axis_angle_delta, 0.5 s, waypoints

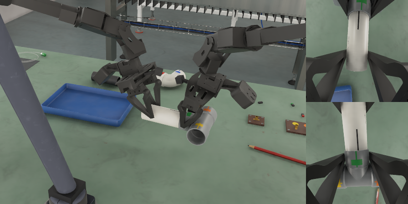R 326 -109 931, 2 24 -97, 100 0 2, 44. L 325 -19 930, -7 -46 -88, -100 -1 9, 39. Camera -373 -291 1376, 81 32 -49, 39 -92 5

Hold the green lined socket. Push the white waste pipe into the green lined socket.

right position: 0.0 -0.1 0.0; rotation: -0.50 -0.24 0.83 0.2; gripper: 3.4
left position: 0.0 0.0 0.0; rotation: 0.04 -0.99 0.11 2.1; gripper: 2.9
